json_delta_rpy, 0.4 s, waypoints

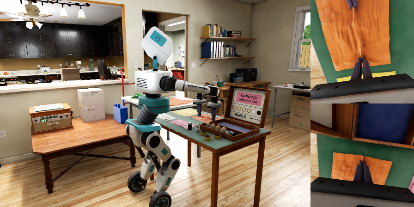R 551 -218 13, 0 0 -100, -100 5 0, 2. L 561 -30 13, 0 0 -100, -100 6 0, 6. Base. Camera -909 -1458 578, 54 81 -21, 83 -56 -2

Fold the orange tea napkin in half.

{"right": {"position": {"x": -2.2, "y": -0.3, "z": 17.0}, "rotation": {"roll": -0.2, "pitch": 0.1, "yaw": -0.1}, "grip": 0.02}, "left": {"position": {"x": -1.4, "y": 0.2, "z": 17.0}, "rotation": {"roll": 0.1, "pitch": 0.0, "yaw": 0.1}}, "base": {"forward": 0.1, "left": 0.0, "turn_left": 0.0}}
